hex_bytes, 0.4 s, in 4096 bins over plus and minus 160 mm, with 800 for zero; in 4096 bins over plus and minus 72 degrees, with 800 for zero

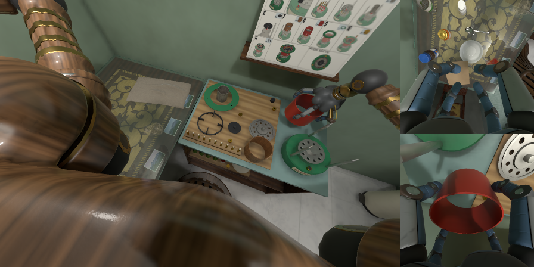R 598 617 450, 3 95 31, -63 -22 75, 153, tips 0 -88 179, 86 -1 179, 0 84 179, -87 -1 179. L -696 346 170, 0 100 0, 76 0 65, 50, tips 0 35 179, 35 0 178, 0 -35 178, -34 0 178. Base. Camera 1557, 0 91 42, 100 0 0

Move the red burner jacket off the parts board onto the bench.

5484A38D88008008004B18008008008008008008008008008008008007FB8027FD800800800BDD800800800800800800800800800800800800800800800
